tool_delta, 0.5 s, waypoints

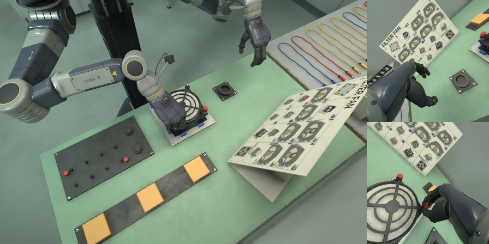R -28 582 310, 0 100 0, 77 0 -63, 6, tips 15 35 124, 24 55 126, 6 57 125, -10 43 56, -22 42 51. L 248 534 568, 0 100 -1, -51 1 86, 62, tips 15 -8 124, 23 -85 125, 6 -85 125, -10 -40 66, -22 -39 60. Base. Camera 680, 0 88 47, 100 0 0

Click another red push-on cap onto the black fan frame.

R500500514500500500494t502520492i497490496m499489495r500500500l501499500 L500500500500500500500t500500500i500500500m500500500r500500500l500500499 B500500500
